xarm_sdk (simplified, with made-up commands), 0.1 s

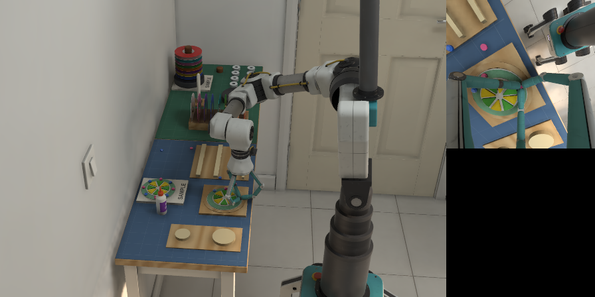R 380 16 753, 0 0 -100, -61 79 0, 5, tips 0 -7 165, 9 4 167, -9 6 167. Base. Camera 109 1666 2099, 16 -81 -56, -98 -20 0
arm.set_servo_cartesian([380.5, 16.1, 753.3, -180.0, -0.3, -142.6])
arm.set_gripper_position(25)
arm.move_thumb(0.0, -6.8, 165.2)
arm.move_index(8.8, 4.4, 166.7)
arm.move_middle(-8.5, 5.9, 166.7)
base.move(0.0, 0.0, 0.0)

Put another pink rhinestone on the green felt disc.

arm.set_servo_cartesian([380.5, 16.1, 753.1, -180.0, -0.3, -142.6])
arm.set_gripper_position(0)
arm.move_thumb(0.0, -5.3, 164.3)
arm.move_index(4.8, 2.4, 165.2)
arm.move_middle(-4.5, 3.9, 165.2)
